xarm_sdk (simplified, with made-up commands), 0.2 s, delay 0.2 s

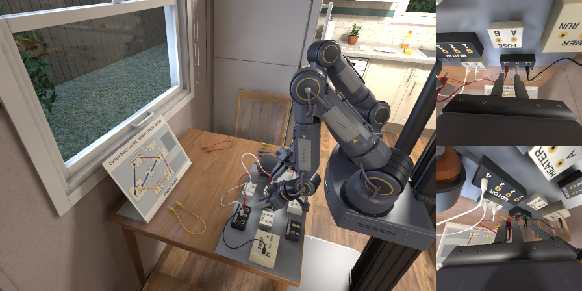R 381 57 134, 46 47 -75, -72 70 -1, 10. L 400 203 112, 63 -10 -77, 15 99 0, 22. Base. Camera 322 904 837, 29 -78 -56, -93 -36 2
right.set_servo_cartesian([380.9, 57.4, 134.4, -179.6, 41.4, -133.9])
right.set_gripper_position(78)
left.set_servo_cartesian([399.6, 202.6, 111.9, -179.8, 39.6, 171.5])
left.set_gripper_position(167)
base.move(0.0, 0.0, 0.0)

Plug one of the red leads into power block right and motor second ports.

right.set_servo_cartesian([378.9, 58.5, 85.1, -179.6, 41.3, -132.5])
right.set_gripper_position(0)
left.set_servo_cartesian([391.3, 225.7, 143.1, -179.9, 37.2, 175.8])
base.move(-0.1, 0.0, 0.0)
